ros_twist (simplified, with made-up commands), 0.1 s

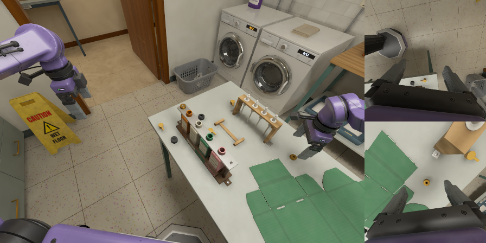R 504 -410 104, 0 0 -100, 99 -13 0, 94. L 464 401 257, 0 0 -100, 94 33 0, 94. Base. Camera 125 10 650, 62 8 -78, 13 -99 0

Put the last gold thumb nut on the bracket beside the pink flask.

right_twist: {linear: {x: 0.004, y: -0.042, z: -0.046}, angular: {x: 0.02, y: 0.02, z: 0.41}}
right_gripper: {position: 0.094}
left_twist: {linear: {x: 0.000, y: 0.000, z: 0.000}, angular: {x: 0.00, y: 0.00, z: 0.00}}
left_gripper: {position: 0.094}
cmd_vel: {linear: {x: 0.000, y: 0.000}, angular: {z: 0.00}}
